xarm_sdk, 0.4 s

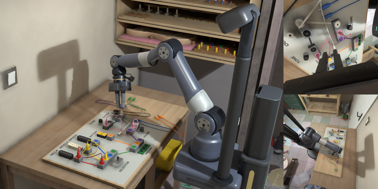R 542 -48 139, -27 34 -90, -96 3 29, 17. Base. Camera -272 1505 1035, 37 -82 -43, -90 -43 5
arm.set_servo_cartesian([542.2, -48.4, 138.8, 161.9, 18.4, -97.6])
arm.set_gripper_position(133)
base.move(0.0, 0.0, 0.0)

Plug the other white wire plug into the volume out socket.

arm.set_servo_cartesian([522.1, -28.5, 137.5, 171.3, 38.8, -92.8])
